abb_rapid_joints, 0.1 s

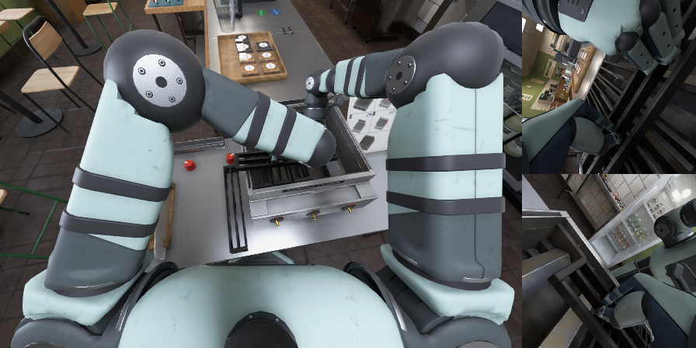R joints 130 -3 3 80 -24 -87 -162, 457 -163 931, -1 9 -100, -99 -13 0, 0, tips 13 32 104, 14 44 105, 5 38 53, -8 35 48. L joints 132 -17 63 99 74 -7 24, 445 -38 930, -3 21 -98, -99 -13 0, 0, tips 13 -31 104, 14 -44 105, 6 -37 53, -8 -35 48. Torso joints 672. Base. Head 0 60. Camera 122 -1 1388, 49 0 -87, 0 -100 0
T_ROB_R: MoveAbsJ [130.3,-2.5,2.7,80.4,-24.1,-86.7,-161.6], vmax, fine, tool0;
T_ROB_R: g_MoveTo 0.0;
T_ROB_R: Set_thumb [12.6,31.5,104.3];
T_ROB_R: Set_index [13.9,44.1,104.9];
T_ROB_R: Set_middle [5.1,37.5,52.8];
T_ROB_R: Set_ring [-8.1,34.6,48.2];
T_ROB_L: MoveAbsJ [132.1,-17.4,63.2,99.4,73.9,-6.9,23.6], vmax, fine, tool0;
T_ROB_L: g_MoveTo 0.0;
T_ROB_L: Set_thumb [12.7,-31.0,104.1];
T_ROB_L: Set_index [14.0,-43.6,105.0];
T_ROB_L: Set_middle [5.6,-37.5,53.2];
T_ROB_L: Set_ring [-8.2,-34.8,48.0];
Set_torso [671.9];
Set_base [0.0,0.0,0.0];
Set_head [0.1,60.2];

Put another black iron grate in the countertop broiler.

T_ROB_R: MoveAbsJ [130.6,-2.5,2.7,80.6,-24.1,-86.7,-161.6], vmax, fine, tool0;
T_ROB_R: Set_thumb [18.7,69.0,80.7];
T_ROB_R: Set_index [22.0,11.2,80.0];
T_ROB_R: Set_middle [5.1,37.5,52.5];
T_ROB_R: Set_ring [-8.0,34.7,48.0];
T_ROB_L: MoveAbsJ [132.2,-17.3,63.3,99.4,74.0,-7.0,23.5], vmax, fine, tool0;
T_ROB_L: g_MoveTo 0.2;
T_ROB_L: Set_thumb [17.9,-67.2,81.8];
T_ROB_L: Set_index [22.0,-10.3,80.2];
T_ROB_L: Set_middle [5.6,-37.5,52.9];
T_ROB_L: Set_ring [-8.2,-35.8,47.0];
Set_base [0.1,0.0,0.0];
